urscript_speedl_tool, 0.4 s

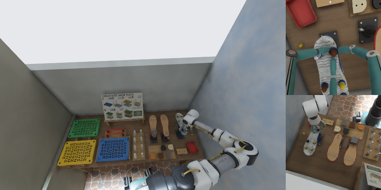R 409 1080 465, 0 100 0, -80 0 60, 25, tips 0 -19 200, 16 10 199, -17 9 200. Base. Camera 2033, 0 75 66, 100 1 0

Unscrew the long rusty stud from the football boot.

speedl(in_tool([0.002, 0.000, -0.001, 0.00, 0.00, 2.15]), a=5)
rq_move(218)
set_thumb([0.000, 0.000, 0.000])
set_index([0.000, 0.000, 0.000])
set_middle([0.000, 0.000, 0.000])
set_base([0.000, 0.000, 0.000])
